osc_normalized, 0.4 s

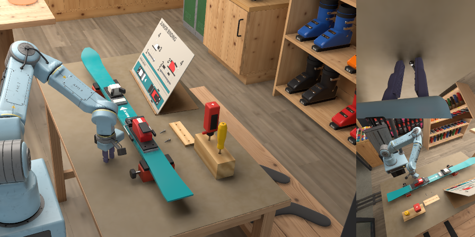R 400 191 16, 0 0 -100, -85 -52 0, 21. Base. Camera 38 -1106 1069, 37 75 -55, 91 -41 5

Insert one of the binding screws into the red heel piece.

[0.000, 0.001, -0.044, 0.000, 0.000, 0.000, 0.42, 0.000, 0.000, 0.000]
